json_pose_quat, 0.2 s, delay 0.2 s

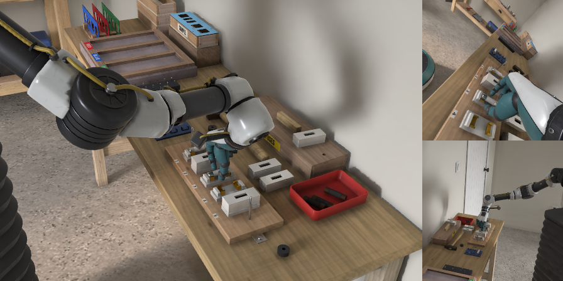R 363 -517 848, 5 3 -100, 66 75 5, 13, tips 15 27 125, 15 66 126, 6 44 72, -10 41 63, -22 39 56. Base. Camera -443 -849 1504, 77 33 -55, 41 -91 1
{"arm": {"position": [0.363, -0.517, 0.848], "rotation": [0.019, 0.355, 0.934, 0.022], "gripper": 0.013, "thumb": [0.015, 0.027, 0.125], "index": [0.015, 0.066, 0.126], "middle": [0.006, 0.044, 0.072], "ring": [-0.010, 0.041, 0.063], "little": [-0.022, 0.039, 0.056]}, "base": [0.000, 0.000, 0.000]}

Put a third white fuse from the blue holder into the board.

{"arm": {"position": [0.372, -0.502, 0.886], "rotation": [0.018, 0.401, 0.916, 0.019], "thumb": [0.015, 0.027, 0.124], "middle": [0.006, 0.044, 0.074], "ring": [-0.010, 0.041, 0.065], "little": [-0.021, 0.040, 0.059]}}
